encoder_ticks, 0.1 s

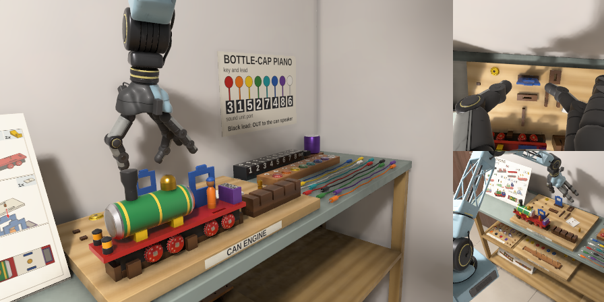R joints -25 55 -25 79 32 38 72, 913 156 143, 25 4 -97, 13 -99 -1, 66, tips 0 -46 176, 30 125 157, 0 44 178, -30 124 157. Torso joints 596. Camera 229 402 280, 80 -57 -19, -59 -81 -6
1762,2679,1768,2942,2416,2477,2866,66,0,-46,176,30,125,157,0,44,178,-30,124,157,596

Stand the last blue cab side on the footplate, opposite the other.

1763,2682,1770,2944,2418,2470,2864,67,0,-46,176,30,124,158,0,44,178,-30,124,157,596
